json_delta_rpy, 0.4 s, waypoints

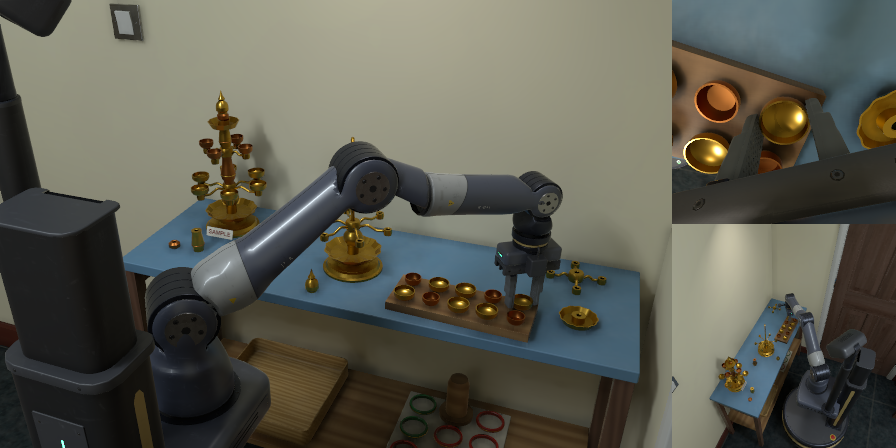R 452 -503 37, 0 1 -100, 54 -84 0, 41. Base. Camera -704 -574 774, 83 33 -46, 36 -93 -1

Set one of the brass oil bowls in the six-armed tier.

{"arm": {"position": {"x": 12.2, "y": 21.6, "z": 53.9}, "rotation": {"roll": -0.3, "pitch": 0.1, "yaw": -1.0}, "grip": 0.29}, "base": {"forward": 0.0, "left": 0.1, "turn_left": 0.0}}
